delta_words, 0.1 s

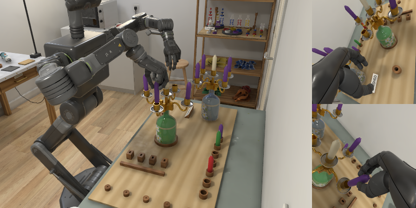R -5 455 992, 2 100 5, 100 -2 -2, 13, tips 15 31 124, 24 58 125, 6 60 125, -10 43 56, -22 42 51. L 65 515 1371, 0 100 0, -32 0 95, 45, tips 15 -16 124, 24 -76 125, 6 -77 125, -10 -40 66, -22 -39 59. Base. Camera 1571, -1 48 88, 100 2 0

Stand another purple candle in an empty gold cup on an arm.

R left 4 away 6 tipaway 0 close 12t501512497i499493498m500495497r500500500l500500500 L right 0 close 1t500500500i500500500m500500500r500500499l501500500 B500500500
